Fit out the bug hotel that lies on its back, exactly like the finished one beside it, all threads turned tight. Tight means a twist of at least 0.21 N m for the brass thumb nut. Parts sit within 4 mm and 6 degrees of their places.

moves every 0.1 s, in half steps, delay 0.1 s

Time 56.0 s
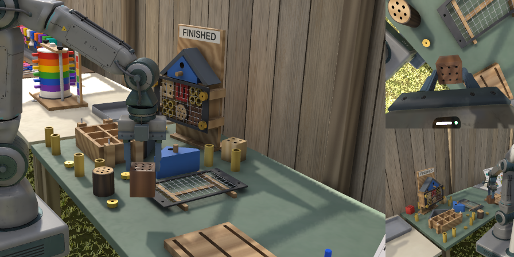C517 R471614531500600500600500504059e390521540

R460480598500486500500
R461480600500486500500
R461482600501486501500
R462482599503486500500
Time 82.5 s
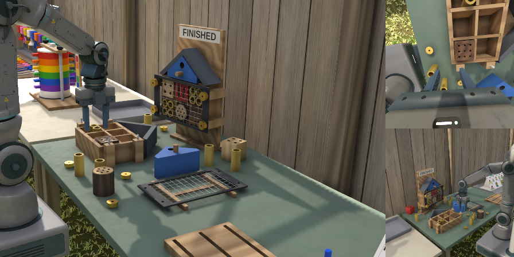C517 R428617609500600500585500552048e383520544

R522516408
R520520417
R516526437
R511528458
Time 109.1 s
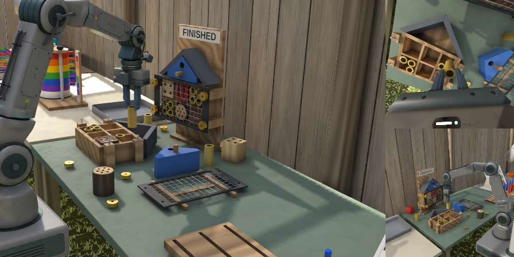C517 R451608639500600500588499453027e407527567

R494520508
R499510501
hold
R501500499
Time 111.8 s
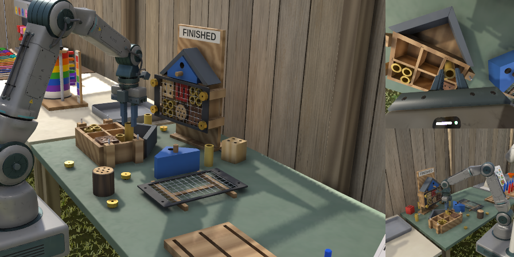C517 R449623642500600499588500452027e410529571

R500536500
R500528500
R500518500
R500512500
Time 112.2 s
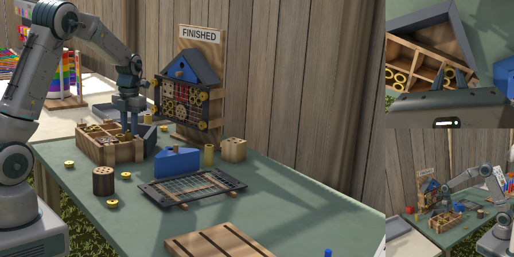C517 R449630642500600499588500452027e412531574

hold
hold
hold
R500498500500500500510
R500500500500500500507
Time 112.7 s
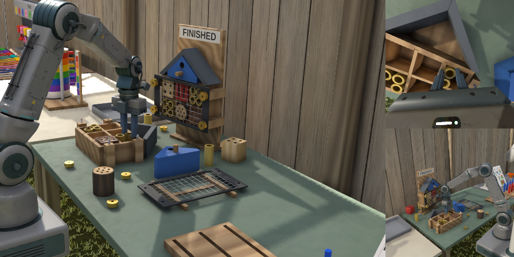C517 R449631642500600499588500452027e413531574

R500500500
hold
R500494500
R500484500
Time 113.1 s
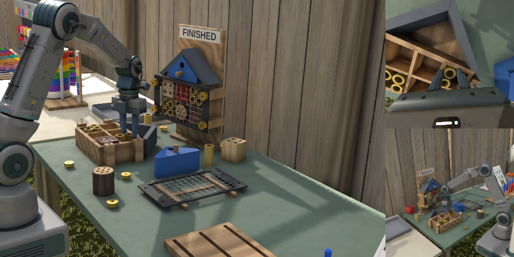C517 R449631642500600499588500452034e413531574

R500466500
R500448500
R505442493501498499500
R512448481501496499500
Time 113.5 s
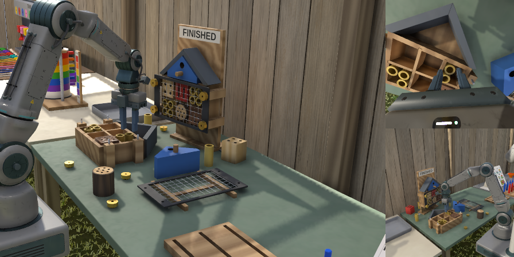C517 R449625642500600499588500452034e411530572

R530460465504488499500
R553472452509478498500
R572484443512472495514
R586494443514470495500
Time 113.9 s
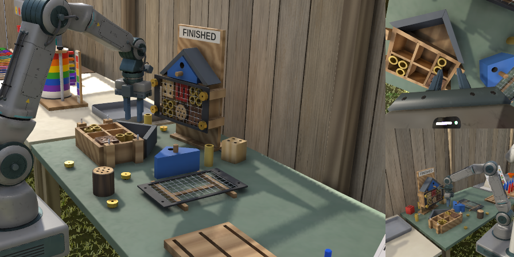C517 R455616635501600503592500460034e408527565

R593500451514468495500
R598502460514466495500
R599506470514464498500
R603510477514466498500
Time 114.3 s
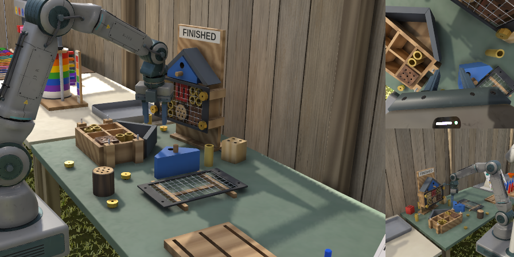C517 R475615625502599514599500483048e413527560

R606512486514466498500
R602512494516466499500
R598518504514468501500
R591522512513470502500
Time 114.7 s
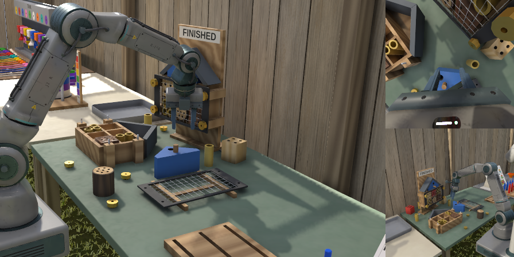C517 R497617621498597525600500509048e429534559

R573524518511476501500
R554528518508484500500
R532526514504492499500
R517524509501496499500
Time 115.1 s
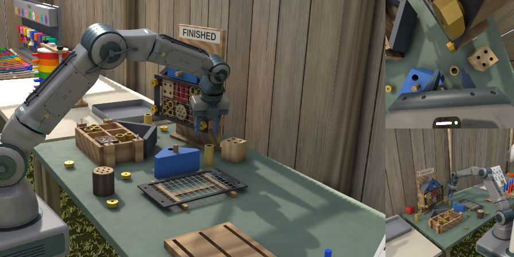C517 R513622624491594532596500526048e446546560

R506514503
hold
hold
hold
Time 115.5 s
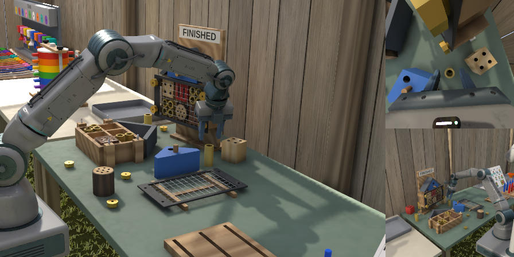C517 R515625626491594533596500528048e449549561

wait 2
R497508500
R497516500
R499526499
R499530499
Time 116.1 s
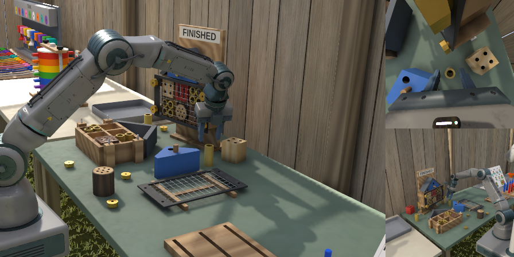C517 R515627626491594533596500528048e449549561

R500524500
R500516500
R500508500
hold
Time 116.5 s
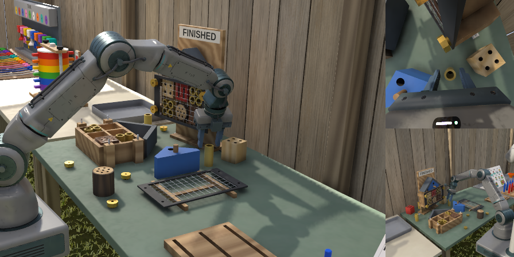C517 R515632626491594533596500528048e450550561

R500500500
R500500500500500500476
hold
hold
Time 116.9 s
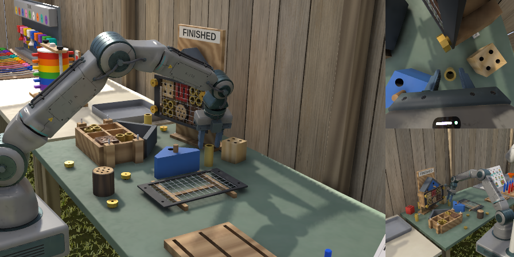C517 R515633625491594533596500528030e450550561

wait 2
R500498500500500500494
hold
R500500500
hold
R500498500
R500488500
R499474499
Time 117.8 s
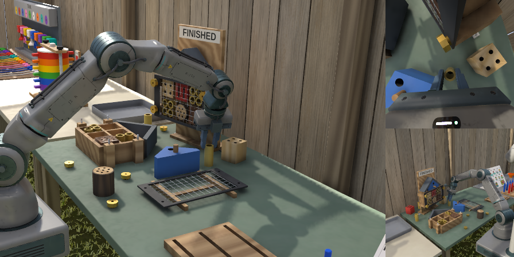C517 R515633625491594533596500528028e450550561

R497450497
R490430492
R472418484501498501500
R453416478501494501500
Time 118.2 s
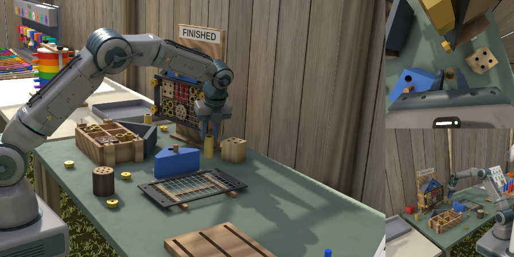C517 R514623625491594533596499528028e447547560

R428428477500492500500
R409446480499490501500
R397462488499488501500
R393474497499486501500
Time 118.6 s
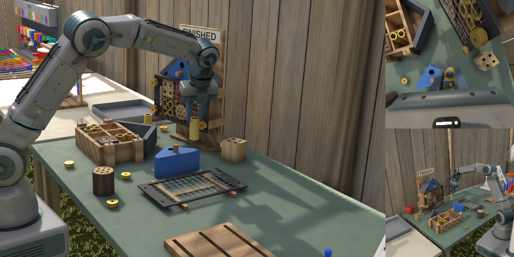C517 R500608620489594532594499533028e433536555

R389482509500486500500
R390488519500486500500
R394494531500488503500
R397500542500488503500
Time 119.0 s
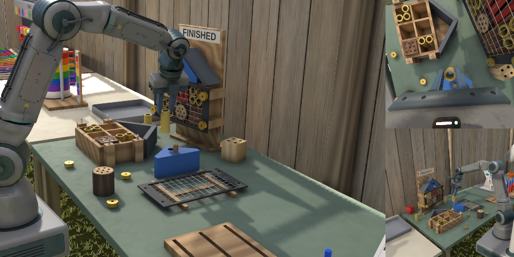C517 R476603622486594531591499542028e416527552

R408508551500488500500
R424516553500488500500
R445526547
R467532535501496501500
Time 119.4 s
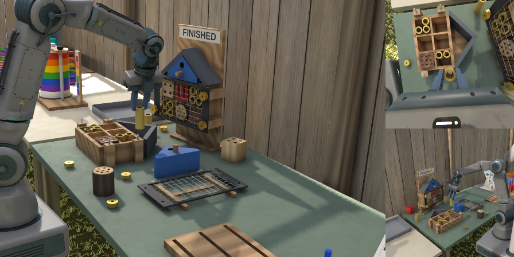C517 R457605632483594529587500550028e408524554

R485530519
R497522506
R500510500
hold
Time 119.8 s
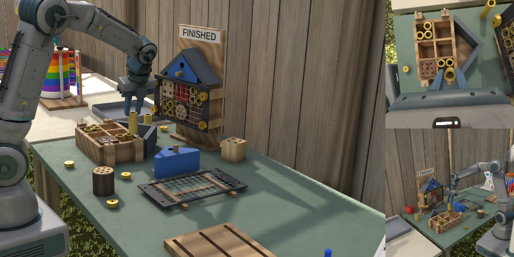C517 R452611636482594529586500552028e410525556

hold
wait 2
R500502500
R499502499
R496504498497500500500
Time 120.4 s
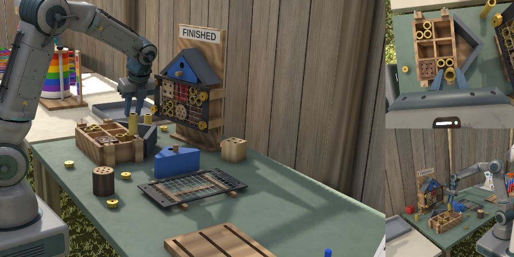C517 R452612636482594530586500552028e410525556

R496504498
R496506498
R499506499
R499506499
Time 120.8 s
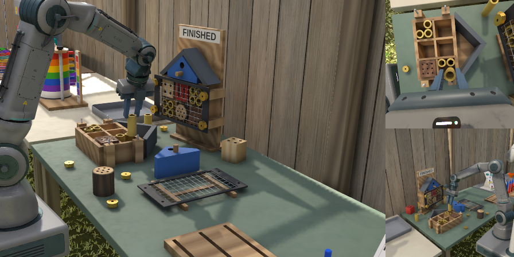C517 R451613636482594528586501552028e410525556

R500510500
R499510501
R499510501
R499510501
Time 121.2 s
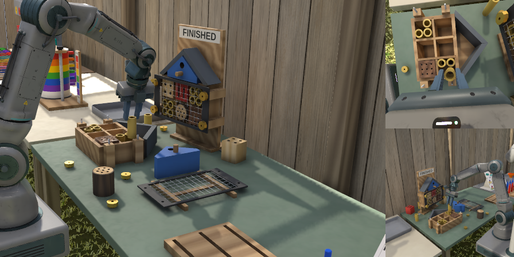C517 R451615636482594528586501552028e411526556

R500510503
R499508501
hold
hold
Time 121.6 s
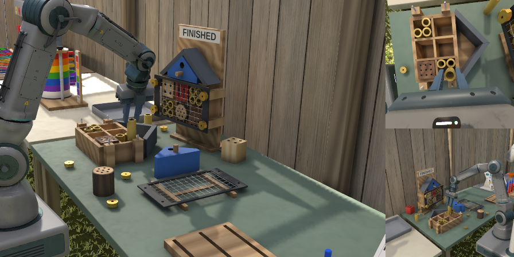C517 R451617636482594528586501552028e412526557

hold
R503504500
R506512500
R506526500
R504536502
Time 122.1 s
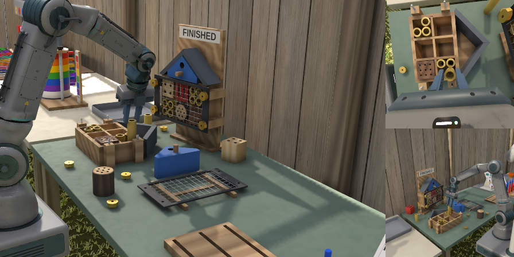C517 R451618636482594528586501552028e412526557

R501542501
R503540500
R501534499
R500528500
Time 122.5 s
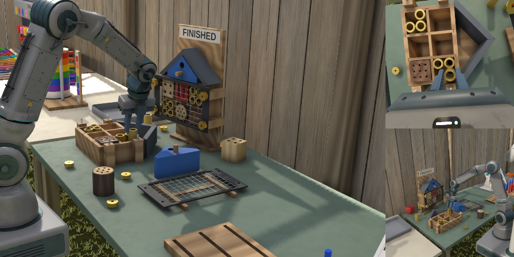C517 R452626637482594528586501552028e417528559

R500520500
R500512500
hold
hold
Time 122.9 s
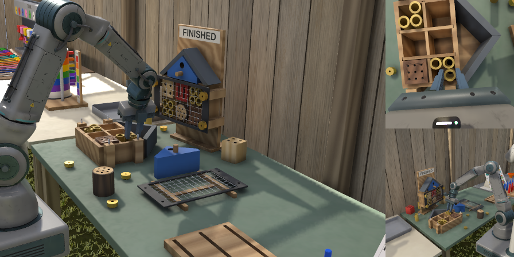C517 R452631637482594528586501552028e419529559

hold
R500500500500500500510
R500500500500500500505
hold
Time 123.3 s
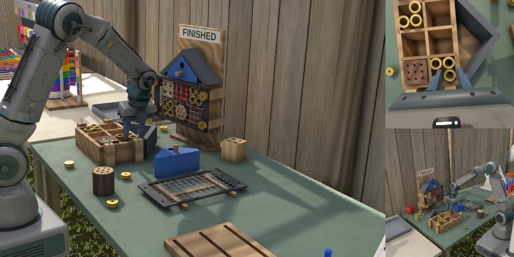C517 R452631637482594528586500552035e419529559

hold
R500494500
R500482500
R500464500
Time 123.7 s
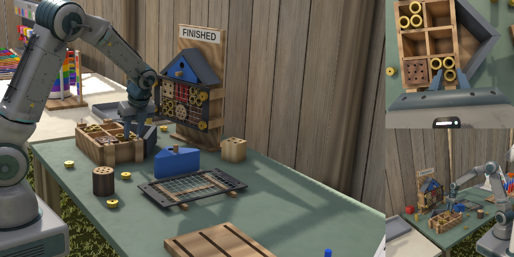C517 R452630637482594528586501552033e419529559

R500446500
R494442508497496497500
R485448519493490495500
R475464541485478489515
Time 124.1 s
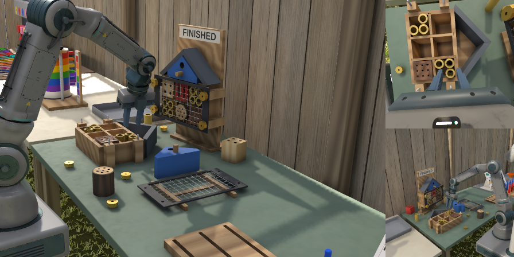C517 R451619638483595527585500553033e414527558

R468478564475464482500
R470492583470454473500
R478500595469448466500
R489502601471444462500
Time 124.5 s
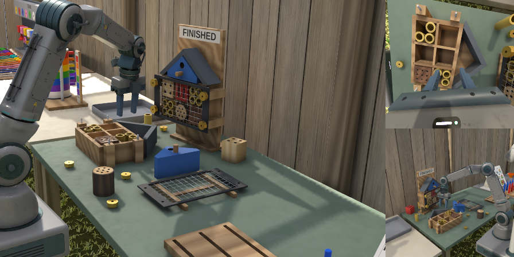C517 R445615652494600506566500575048e416530568

R499506606475444458500
R510508610480444454500
R519508610484444452500
R528510612490444453500
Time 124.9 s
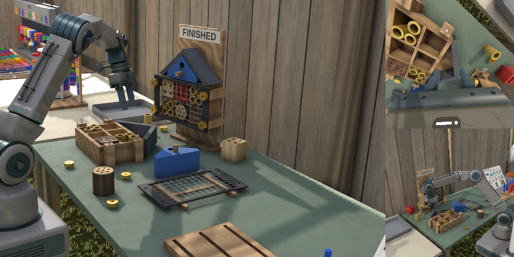C517 R446616675526596492530500595048e417542592

R535510611494444452500
R541512605500446452500
R546514596505452458500
R546518577505460466500
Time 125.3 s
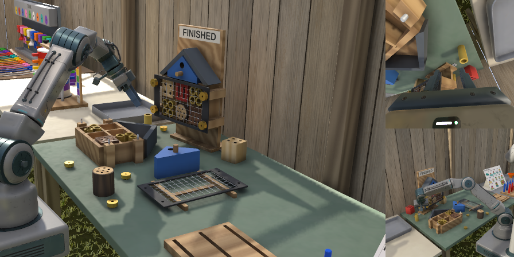C517 R453618699558581505491500600048e412554608

R541524557505470476500
R529526535505480485500
R519524515
R508516503
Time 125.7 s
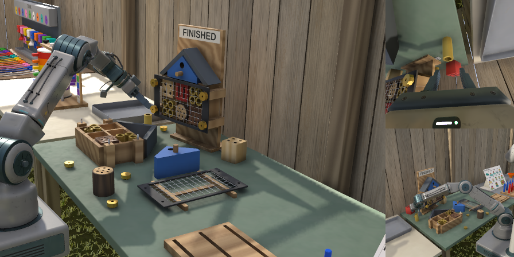C517 R460623709568571519472500596048e411559613

hold
hold
hold
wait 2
R500508497
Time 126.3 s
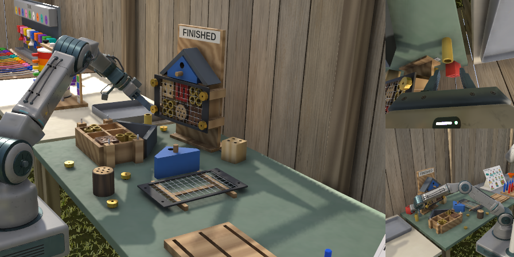C517 R461625710568571520472500596048e412560614

R502516496
R502526496
R500530497
R500526500
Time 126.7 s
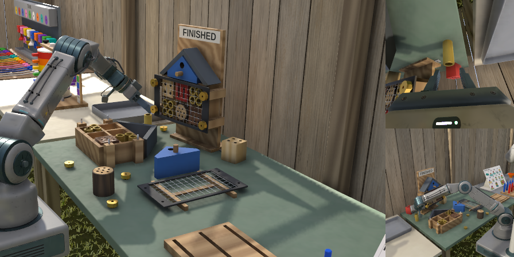C517 R461628709568571520472500596048e412560614

R500518500
hold
R500504500
hold
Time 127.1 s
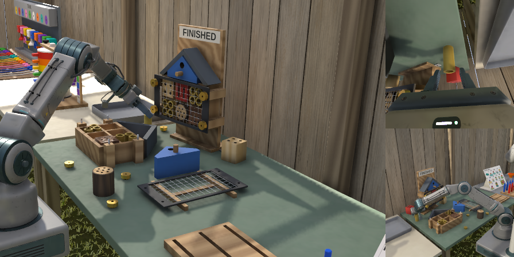C517 R461632709568571520472500596048e412561615

R500500500500498500475
hold
hold
hold
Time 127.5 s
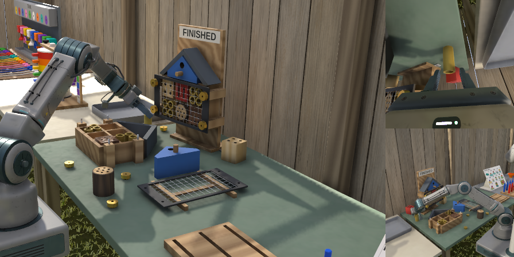C517 R461632709568571520471500596048e412561615

hold
hold
hold
R501500499501500499494
hold
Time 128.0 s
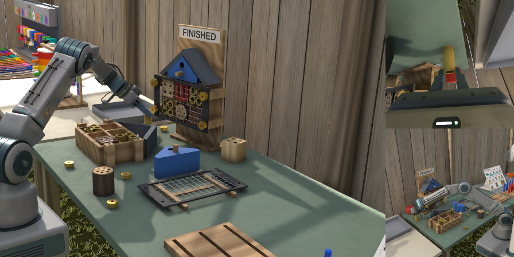C517 R461632709568571520471500596028e412561615

hold
hold
R499488499
R499474499
R494452497500502500500
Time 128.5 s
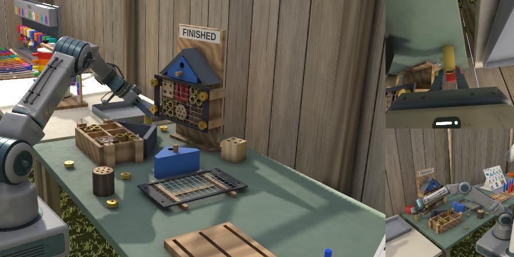C517 R461630709568570521471500596028e412561614

R488436489
R473428470500506500500
R460434447499512501500e482448459
R453446427499516501500e480442451
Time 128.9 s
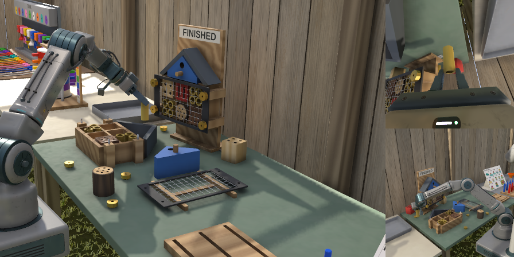C517 R457617704569570518475500597028e410555610

R453458413500520500500
R457466402500522500500
R463472396499522501500
R470478392499522501500
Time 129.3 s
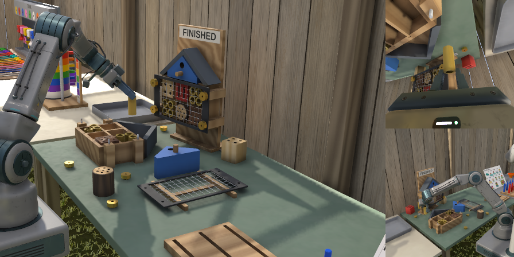C517 R447609686571570509488499599028e404542598

R477482388499522501500
R484484387500522500500
R492488386500522500500
R500492387499522501500
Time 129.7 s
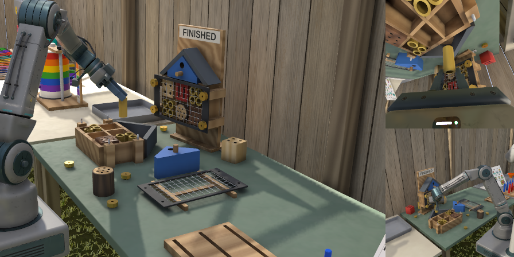C517 R443605662571570498503499600028e399531584

R509496387499522501500
R515502395499522501500
R520510406499520501500
R521522430500514500500
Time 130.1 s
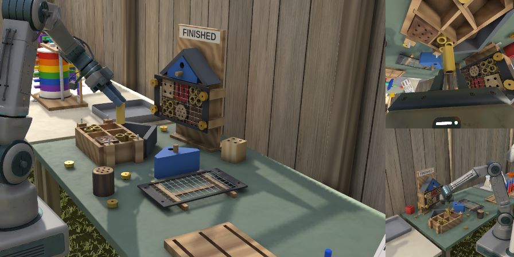C517 R445604639570571487518500598028e394525569

R519530453500508500500
R512528478
R505522493
R500512500
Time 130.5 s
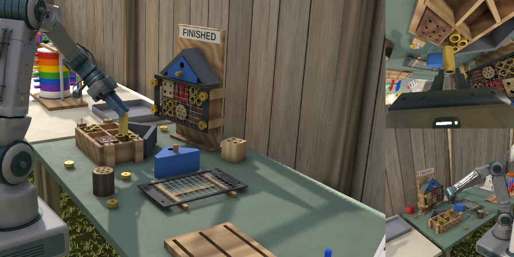C517 R448610631569571484523500597028e394524566

hold
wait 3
R501500499
R503502497501500499500
R503506497
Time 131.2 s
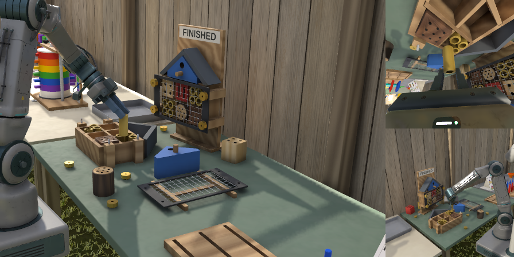C517 R448611631569571484523500597028e394524566

R500508497
R501510499
R501510499
R501510501
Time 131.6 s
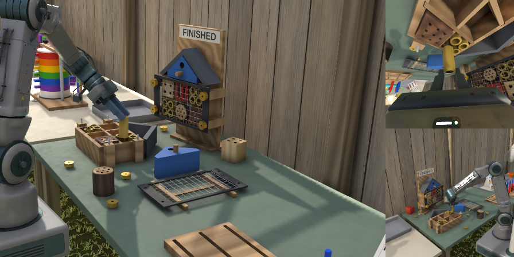C517 R448612630569570484523499597028e394524567

R500510503
R500510506
R500510503
R500508500
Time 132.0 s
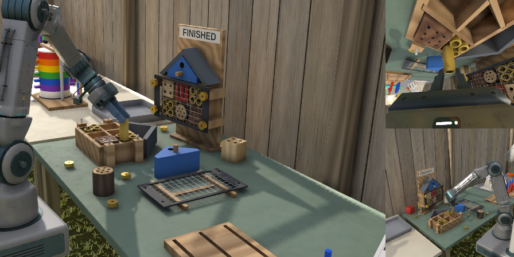C517 R448615631569570484523499597028e395525568

hold
R500500500
hold
hold
R500506500
